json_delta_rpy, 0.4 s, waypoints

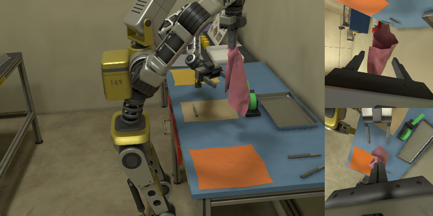R 396 -93 1276, 0 0 -100, 77 64 0, 2. L 367 -48 1104, 45 -87 -18, 89 46 0, 78. Base. Camera 40 -1479 1713, 4 90 -44, 100 -8 -6

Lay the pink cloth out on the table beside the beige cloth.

{"right": {"position": {"x": 0.2, "y": 0.1, "z": -0.1}, "rotation": {"roll": 0.0, "pitch": 0.0, "yaw": -0.1}, "grip": 0.00}, "left": {"position": {"x": 16.6, "y": -32.8, "z": -6.4}, "rotation": {"roll": -0.4, "pitch": -0.1, "yaw": 0.1}}, "base": {"forward": -0.1, "left": -0.1, "turn_left": 0.0}}
